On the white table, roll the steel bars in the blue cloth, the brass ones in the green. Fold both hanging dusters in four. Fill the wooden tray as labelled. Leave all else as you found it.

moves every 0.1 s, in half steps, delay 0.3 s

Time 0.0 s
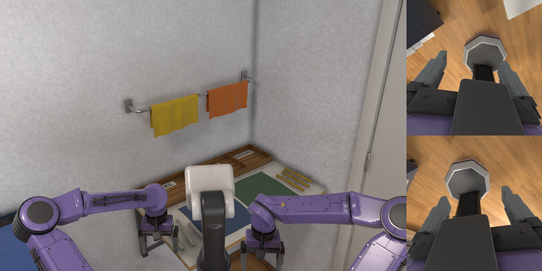C527 R535710435500600500600500494094e604631394 L456716461500600500600500495094e393637410

hold
R500500503
R500500513507500501500
R499500530514500501500
R498500554526500503500
R498496580538498507500
R497488602549496508500
R492476621560492511500
R485462633569488513500e502496491
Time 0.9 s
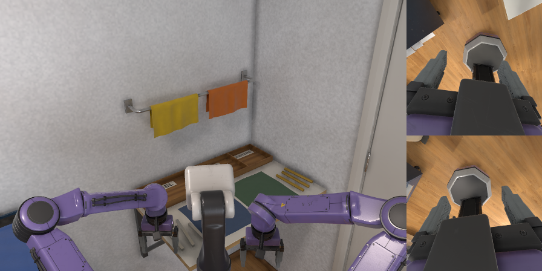C527 R535710445498599515600503495094e604631394 L456716461500600500600500495094e393637410

R474446637575480518500e500496490
R462428633578472521500e500496490
R446412620578464523500e502498491
R432402599577454525500e499496494
R416402571570444524500e497494495
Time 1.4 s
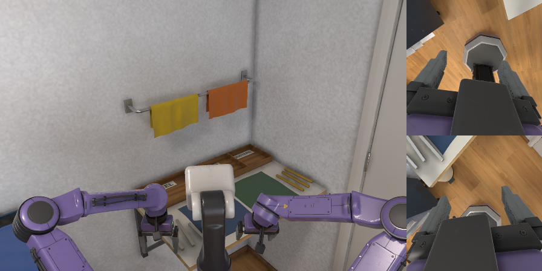C527 R530701472483580558599513511094e604631393 L456716461500600500600500495094e393637410

R403408536562432521500e492492497
R399428499549422515500e491492498
R403454465535416504500e492492501
R418490436520412490500e492494504
R443526417507412478500e492496504
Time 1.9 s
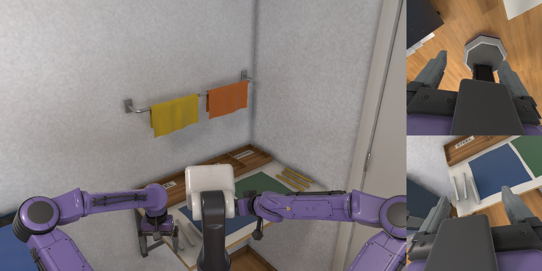C527 R512683483444544570581512557094e603629392 L456716461500600500600500495094e393637410

R474558406496416463500e489494504
R511586405488424450500e488492503
R549600411483434438500e486490502
R583608423480444428500e486490502
R611604440479456420500e485492503
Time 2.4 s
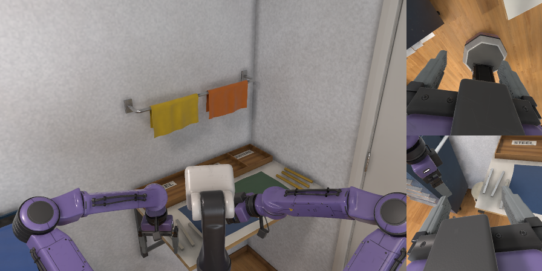C527 R503688468423553534541500591094e600628393 L456716461500600500600500495094e393637410

R631594456481466417500e485490503
R641576473485476419500e483490502
R642558487489484423500e484490500
R635538497492490430500e486492502
R620524503495494438500e488492503
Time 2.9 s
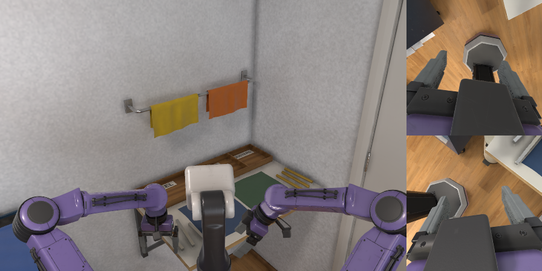C527 R528710455460591503509501600094e598626393 L456716461500600500600500495094e393637410

R599512504497498449500e489494501
R573506504500498462500e492494501
R548502504501500476500e493496499
R523500503501500486500e494496501
hold
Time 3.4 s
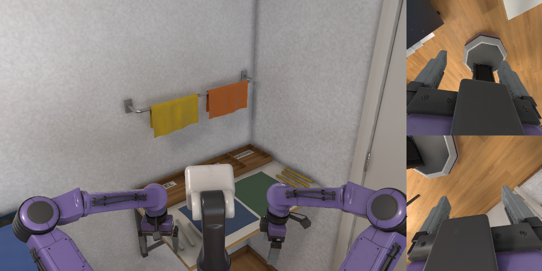C527 R549714456496600500506501600094e596626393 L456716461500600500600500495094e393637410

R503500500
hold
hold
hold
hold
B501500494
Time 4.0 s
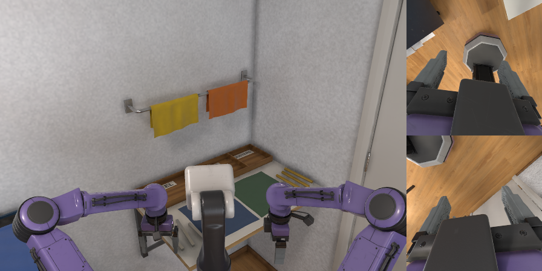C527 R551714456500600500506500600094e596625393 L456716461500600500600500495094e393637410

B502500485
B505500472
B506500460
L504500501 B508500449
R503500500 B510499440
B512499432
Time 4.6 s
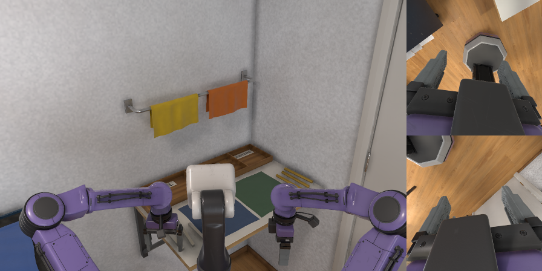C527 R559714453500600500514500599094e598625389 L465716466500600500599500486094e397637418

R503500500 B512499425
L502500501 B513499420
B514499416
R501500498 B514499414
L503500500 B514499413
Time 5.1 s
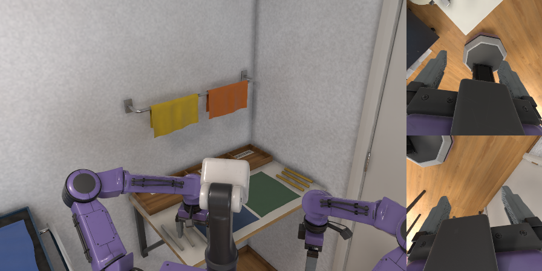C527 R581714442500600500535500594094e605625369 L491716476500600500594500465094e416637445

B514499414
B513499418
B512499423
B512499429
B511499436
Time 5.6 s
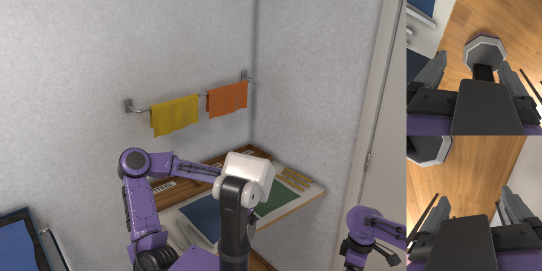C527 R606714419500600500563500578094e606625344 L532716479500600500578500437094e448637472

L497500500 B509499446
B507499457
R497498500 B505499468
B503500479
B502500490
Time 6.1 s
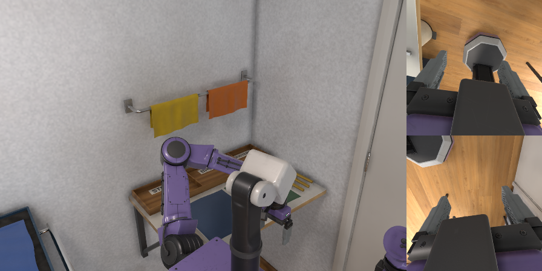C527 R617714402500600500576500565094e602625326 L555716474500600500565500424094e475637484

R498500503 L496500502 B506500498
L498500503 B515500501
B528500501
B540500502
B550500502
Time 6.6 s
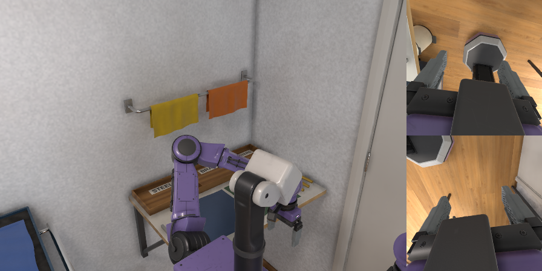C527 R619714399500600500579500562094e603625325 L560715474500600500562500421094e481637488

B558500502
B565500502
B570500502
B572500501
B573500501
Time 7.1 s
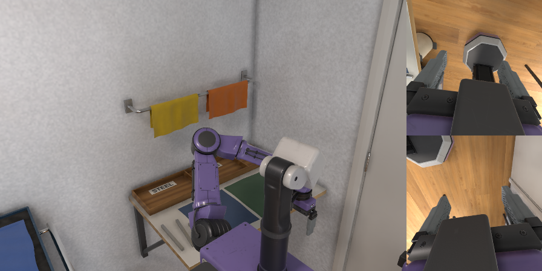C527 R642714418500600500578500562094e623625341 L583715492500600500562500422094e501637503

B572500501
B568500501
B562500501
B554500501
B545500500
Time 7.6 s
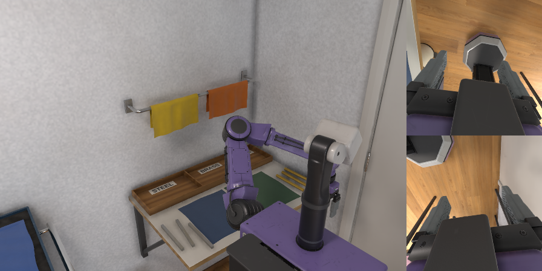C527 R670714440500600500578500562094e651625363 L610716515500600500562500422094e528637525

B534500500
B523500500
B511500501
B503500503
B500500508
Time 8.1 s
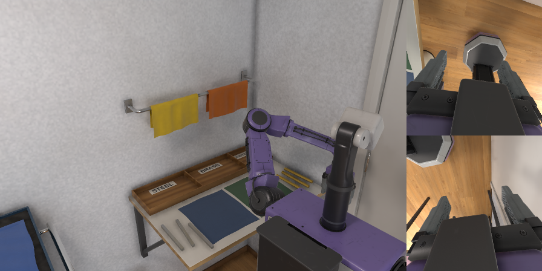C527 R684715452500600500578500562094e667625376 L624716526500600500563500422094e544637538

B501500515
B502500524
B503500532
R500500503 L499500502 B504500540
B504500547
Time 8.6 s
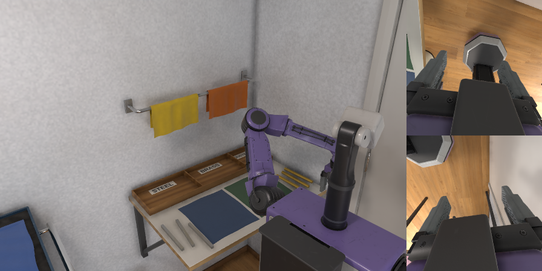C527 R683714456500600500576500565094e670625381 L620715528500600500566500424094e540637538

B505500554
R499500502 L497500500 B505500560
B506500565
R500500503500498500500 B506500571
B507500576
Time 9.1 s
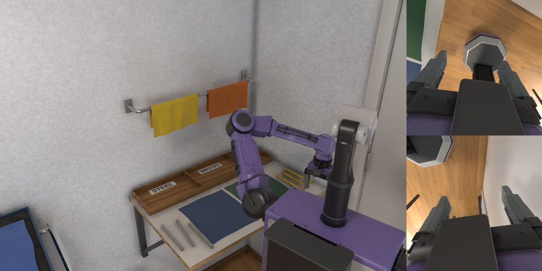C527 R678714476500600500564500577094e677625399 L604715536500600500577500436094e523637532

B508500580
B508500584
B508500587
B508501590
B509501592
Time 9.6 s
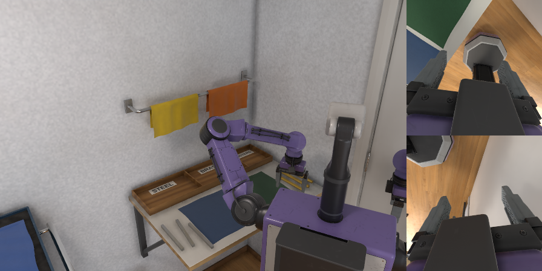C527 R663714504500600500541500591094e682625430 L576716543500600500591500458094e499637518

R498500499 L498500499 B509501594
B509501594
B509501593
B508501592
B508501591
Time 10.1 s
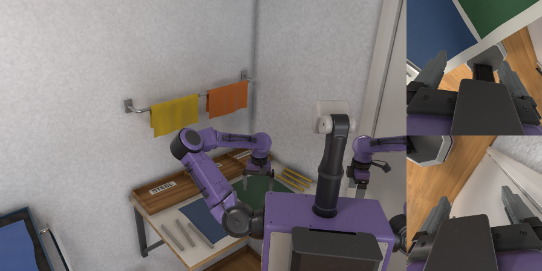C527 R633714534500600500507500600094e677625466 L538716540500600500600500492094e476637494

B508501589
B508501585
B508500582
B507500578
B507500573
